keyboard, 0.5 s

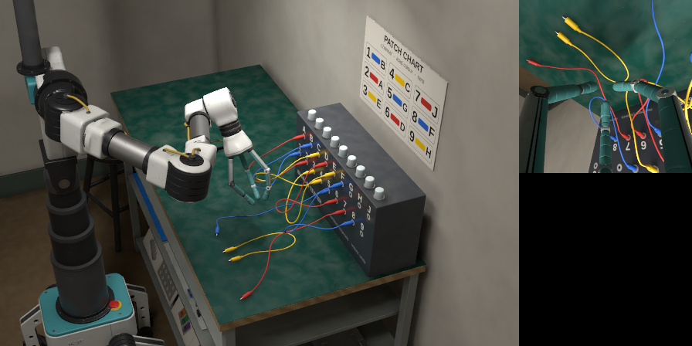R -6 1348 1719, 35 88 -32, 76 -6 65, 28, tips 0 -21 199, 17 10 200, -18 10 199. Base. Camera 1489, 0 59 81, 100 0 0

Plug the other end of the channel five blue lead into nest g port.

> a74 f55 w20 i1 e31 j6 x1
